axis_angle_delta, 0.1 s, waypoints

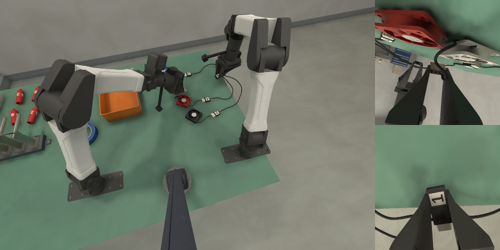R 460 -307 41, -1 4 -100, 98 21 0, 24. L 402 -100 48, 32 -75 -57, 89 45 -10, 20. Camera -97 -15 627, 46 -11 -88, -23 -97 0

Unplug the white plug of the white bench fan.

right position: 0.2 2.3 -0.2; rotation: -0.71 0.42 -0.57 0.3; gripper: 2.0
left position: 0.0 1.2 -0.4; rotation: 0.46 0.28 0.84 6.4; gripper: 1.6
